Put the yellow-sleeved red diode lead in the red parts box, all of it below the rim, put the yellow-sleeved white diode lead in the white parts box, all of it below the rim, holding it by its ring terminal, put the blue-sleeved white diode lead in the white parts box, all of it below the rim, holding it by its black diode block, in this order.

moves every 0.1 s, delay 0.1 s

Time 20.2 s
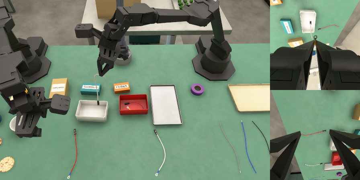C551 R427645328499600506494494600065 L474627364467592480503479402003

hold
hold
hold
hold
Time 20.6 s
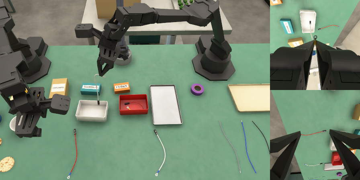C551 R427645328499600506494494600065 L474627364467592480503479402003

L498498502500501500500
L497505504502501497500
L496520508504501494500
L495533513506501491500
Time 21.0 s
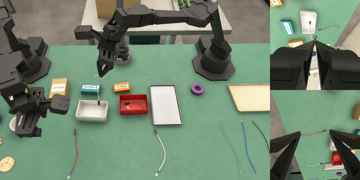C551 R427645328499600506494494600065 L474629364470593481502480402003

L492541515507501491500
L486542515506500494500
L474534512502500501500
L461525508497500510500
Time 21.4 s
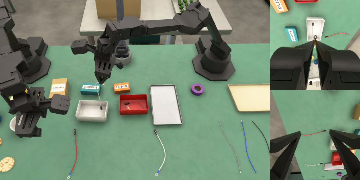C551 R427645328499600506494494600065 L472643368480597488500488401003

L451519504494501516500
L448518500493501518500
L454526494494501516500
L462531488494500513500
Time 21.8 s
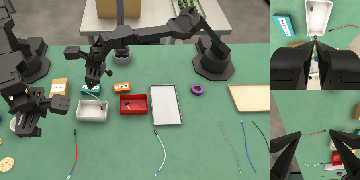C551 R427644328499600506494494600065 L459652369467593484501483401003

L479535482496500507500
L497537480499499500500
L514536480501499493500
L525533481504499489500
